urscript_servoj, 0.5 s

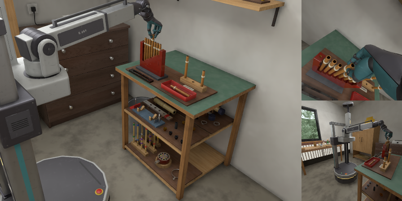R joints -6 96 176 -5 -60 10, 806 85 268, -2 2 -100, 100 -4 -2, 7, tips 15 37 121, 24 60 122, 6 58 122, -8 29 70, -17 28 70. Torso joints 640. Base. Camera -367 -1175 828, 58 63 -52, 75 -67 4
servoj([-0.1067, 1.6778, 0.176, -0.0828, -1.0533, 0.1720])
rq_move(235)
set_thumb([0.015, 0.037, 0.121])
set_index([0.024, 0.060, 0.122])
set_middle([0.006, 0.058, 0.122])
set_ring([-0.008, 0.029, 0.070])
set_little([-0.017, 0.028, 0.070])
set_torso([0.640])
set_base([0.000, 0.000, 0.0000])

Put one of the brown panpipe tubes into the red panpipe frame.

servoj([-0.1069, 1.6629, 0.175, -0.0837, -1.0385, 0.1738])
rq_move(255)
set_thumb([0.017, 0.049, 0.116])
set_index([0.022, 0.053, 0.120])
set_middle([0.006, 0.053, 0.120])
set_ring([-0.008, 0.029, 0.069])
set_little([-0.014, 0.029, 0.071])
set_base([0.000, 0.000, 0.0001])
